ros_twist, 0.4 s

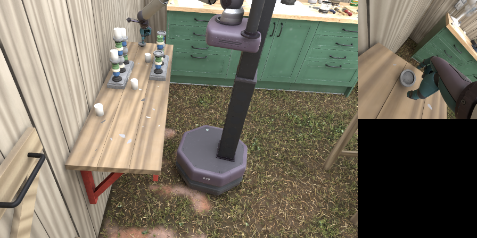R 669 -354 852, -1 0 -100, 23 -97 0, 51, tips 15 1 124, 15 92 126, 7 44 74, -10 41 66, -21 39 60. Base. Camera -2 1367 1625, 16 -75 -64, -97 -25 6

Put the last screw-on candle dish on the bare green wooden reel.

twist: {linear: {x: 0.000, y: 0.004, z: 0.000}, angular: {x: 0.00, y: 0.00, z: 0.00}}
gripper: {position: 0.051}
thumb: {thumb_x: 0.000, thumb_y: 0.000, thumb_z: 0.000}
index: {index_x: 0.000, index_y: 0.000, index_z: 0.000}
middle: {middle_x: 0.000, middle_y: 0.000, middle_z: 0.000}
ring: {ring_x: 0.000, ring_y: 0.000, ring_z: 0.000}
little: {little_x: 0.000, little_y: 0.000, little_z: 0.000}
cmd_vel: {linear: {x: 0.000, y: 0.000}, angular: {z: 0.000}}
